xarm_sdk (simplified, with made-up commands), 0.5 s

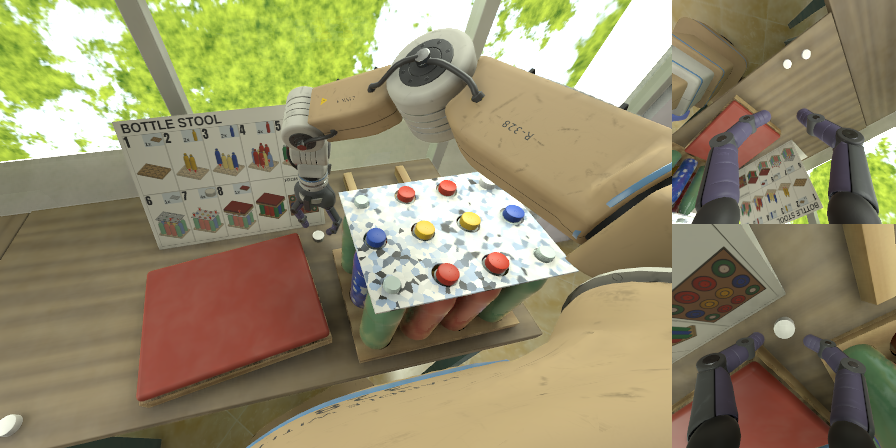R 486 -187 848, 0 0 -100, -74 -67 0, 46, tips 0 -32 146, 0 31 146. L 333 398 1126, 14 4 -99, 72 68 13, 30, tips 0 23 146, 0 -23 147. Base. Head -27 51. Camera 87 -33 1390, 55 -29 -78, -46 -89 0
right.set_servo_cartesian([485.7, -186.9, 847.7, 180.0, 0.1, -48.0])
right.set_gripper_position(310)
right.move_thumb(0.0, -31.6, 146.1)
right.move_index(0.0, 31.0, 146.3)
left.set_servo_cartesian([333.4, 397.7, 1125.9, 172.4, 3.8, 132.7])
left.set_gripper_position(203)
left.move_thumb(0.0, 23.2, 145.8)
left.move_index(0.0, -23.4, 146.8)
base.move(0.0, 0.0, 0.0)
head.move(-27.1, 51.2)

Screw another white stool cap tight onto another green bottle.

right.set_servo_cartesian([487.0, -186.7, 816.5, 180.0, 0.1, -47.9])
right.set_gripper_position(238)
right.move_thumb(0.0, -25.5, 146.1)
right.move_index(0.0, 26.0, 146.3)
left.set_servo_cartesian([333.6, 397.7, 1125.8, 172.4, 3.8, 132.7])
left.set_gripper_position(202)
left.move_thumb(0.0, 24.0, 146.7)
left.move_index(0.0, -23.7, 147.1)
